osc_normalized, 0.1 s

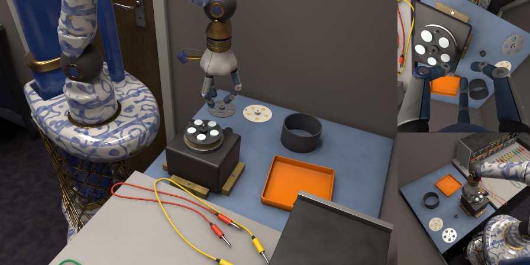R 360 227 968, 0 1 -100, -21 98 1, 34, tips 0 -27 146, 21 12 146, -20 12 147. Base. Camera 921 -311 1516, -58 49 -65, 65 76 -1

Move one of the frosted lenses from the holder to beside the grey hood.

[0.079, -0.089, -0.013, 0.002, -0.002, 0.028, 0.65, 0.000, 0.023, -0.002, 0.000, 0.000, 0.000, 0.000, 0.000, 0.000, 0.000, 0.000, 0.000]
